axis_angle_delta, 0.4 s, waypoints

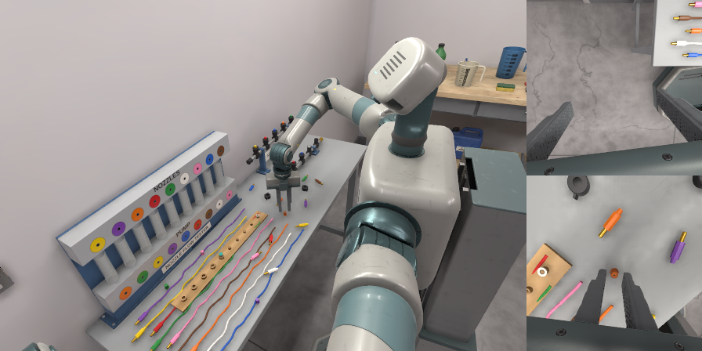R 447 -268 40, 0 0 -100, -90 -43 0, 25. L 397 602 261, 0 0 -100, 0 -100 0, 128. Base. Camera 76 613 876, 38 -73 -57, -91 -40 -9

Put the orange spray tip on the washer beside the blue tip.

right position: 0.0 0.0 -1.0; rotation: 0.27 -0.93 0.27 0.1
left position: 0.0 0.0 0.0; rotation: 1.00 -0.02 -0.02 0.1
base: 0.0 0.0 0.0
